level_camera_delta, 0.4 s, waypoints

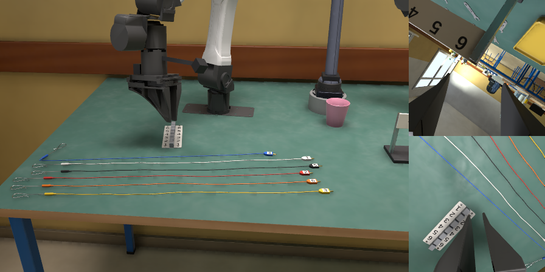R -74 349 791, 0 97 -23, -52 -20 -83, 18. L 633 308 700, -47 39 -79, 86 39 -32, 75. Camera 435, 0 45 89, 100 0 0

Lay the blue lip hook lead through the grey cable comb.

R489515493522465534500
